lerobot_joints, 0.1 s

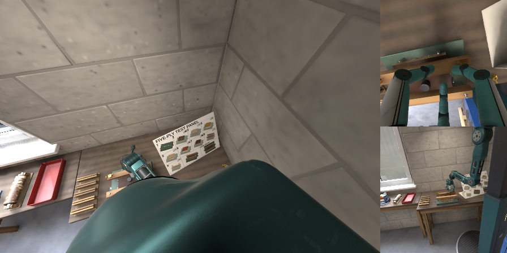R joints -4 3 101 13 -65 160, 457 52 107, 0 0 -100, -92 -39 0, 42, tips 0 -30 153, 24 14 151, -26 15 152. Torso joints 768. Base. Camera 82 -46 900, 42 -37 -83, -66 -75 0
{"j1.pos": -4.5, "j2.pos": 2.5, "j3.pos": 100.6, "j4.pos": 13.1, "j5.pos": -65.2, "j6.pos": 159.9, "grip.pos": 28, "thumb_x.pos": 0.0, "thumb_y.pos": -30.3, "thumb_z.pos": 152.6, "index_x.pos": 24.0, "index_y.pos": 13.8, "index_z.pos": 151.5, "middle_x.pos": -25.7, "middle_y.pos": 14.9, "middle_z.pos": 152.2, "t1.pos": 767.6, "forward.pos": 0.0, "left.pos": 0.0, "turn_left.pos": 0.0}

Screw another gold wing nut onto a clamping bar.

{"j1.pos": -1.8, "j2.pos": 3.5, "j3.pos": 99.2, "j4.pos": 15.1, "j5.pos": -65.2, "j6.pos": 156.6, "grip.pos": 28, "thumb_x.pos": 0.0, "thumb_y.pos": -30.2, "thumb_z.pos": 152.7, "index_x.pos": 24.0, "index_y.pos": 13.5, "index_z.pos": 151.6, "middle_x.pos": -25.8, "middle_y.pos": 14.5, "middle_z.pos": 152.0, "t1.pos": 767.5, "forward.pos": 0.1, "left.pos": 0.0, "turn_left.pos": 0.0}
